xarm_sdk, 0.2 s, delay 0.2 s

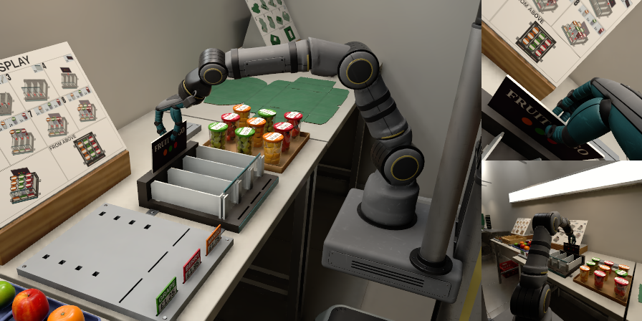R 579 201 938, 6 4 -100, 100 -6 6, 15, tips 13 26 104, 18 53 106, 3 53 105. Base. Camera -15 1096 1401, 36 -82 -45, -91 -41 2
arm.set_servo_cartesian([579.4, 200.6, 938.0, 176.6, -2.4, 86.9])
arm.set_gripper_position(155)
arm.move_thumb(12.9, 25.6, 104.2)
arm.move_index(17.5, 52.7, 105.6)
arm.move_middle(3.1, 53.0, 105.2)
base.move(0.0, 0.0, 0.0)

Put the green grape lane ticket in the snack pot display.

arm.set_servo_cartesian([597.3, 182.5, 985.1, 166.5, -2.4, 86.8])
arm.set_gripper_position(176)
arm.move_thumb(13.0, 24.8, 105.0)
arm.move_index(17.5, 53.7, 105.6)
arm.move_middle(3.1, 54.6, 105.2)
base.move(0.0, -0.1, 0.0)
